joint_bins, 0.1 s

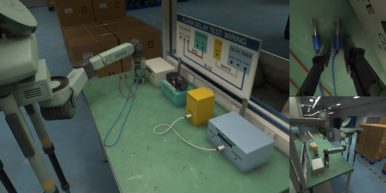R joints -69 88 79 62 99 97 -48, 738 421 23, 2 3 -100, 83 -55 0, 27. Torso joints 612. Base. Camera 292 -836 720, 30 79 -53, 92 -39 -7

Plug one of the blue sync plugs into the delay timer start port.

128 128 128 128 128 128 128 57 128 128 128 128
